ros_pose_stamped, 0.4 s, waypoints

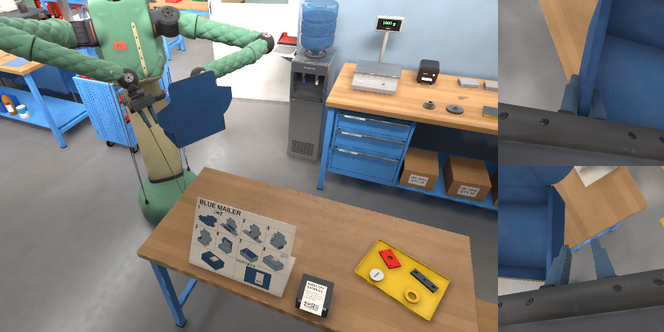R 719 18 447, 43 24 -87, 49 -87 0, 30. L 658 311 364, 49 14 -86, 27 -96 0, 9. Base. Camera 2004 36 1212, -72 23 -65, 34 94 -4
right_pose: {position: {x: 0.7193, y: 0.0178, z: 0.4467}, orientation: {x: -0.935, y: -0.247, z: -0.246, w: 0.066}}
right_gripper: {position: 0.0302}
left_pose: {position: {x: 0.6580, y: 0.3109, z: 0.3638}, orientation: {x: -0.956, y: -0.129, z: -0.260, w: 0.037}}
left_gripper: {position: 0.0091}
base: {forward: 0.0000, left: 0.0000, turn_left: 0.000}

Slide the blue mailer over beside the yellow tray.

right_pose: {position: {x: 0.7195, y: 0.0219, z: 0.4466}, orientation: {x: -0.934, y: -0.248, z: -0.248, w: 0.067}}
left_pose: {position: {x: 0.6585, y: 0.3147, z: 0.3632}, orientation: {x: -0.957, y: -0.129, z: -0.258, w: 0.035}}
left_gripper: {position: 0.0000}
base: {forward: 0.0134, left: 0.0727, turn_left: -0.048}
